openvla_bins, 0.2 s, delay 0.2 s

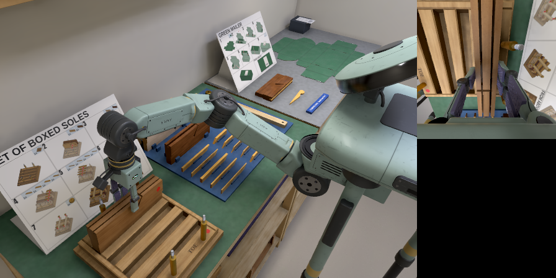R -223 171 879, -6 79 61, -81 -40 43, 40. Base. Camera 831, 3 -77 -64

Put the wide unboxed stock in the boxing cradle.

127 131 129 131 129 126 63 128 128 128
